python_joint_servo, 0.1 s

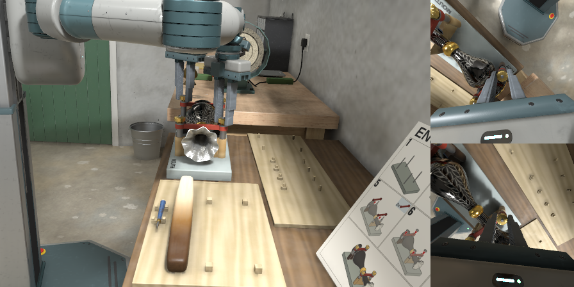R joints 92 56 -92 124 -90 89 37, 501 -283 939, 0 0 -100, 50 -86 0, 29. L joints 94 10 -92 117 93 -87 -36, 436 -51 950, 0 0 -100, -61 79 0, 29. Torso joints 683. Base. Camera 180 -1302 1237, 27 91 -33, 96 -26 5
right.servo_j([1.602, 0.985, -1.606, 2.156, -1.569, 1.553, 0.644])
right.gripper.move(0.029)
left.servo_j([1.635, 0.179, -1.603, 2.041, 1.615, -1.521, -0.629])
left.gripper.move(0.029)
torso.move(0.683)
base.move(0.000, 0.000, 0.000)

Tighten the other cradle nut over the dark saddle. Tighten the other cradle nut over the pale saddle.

right.servo_j([1.609, 0.985, -1.612, 2.158, -1.566, 1.552, 1.252])
right.gripper.move(0.000)
left.servo_j([1.626, 0.177, -1.591, 2.037, 1.614, -1.541, -1.234])
left.gripper.move(0.000)
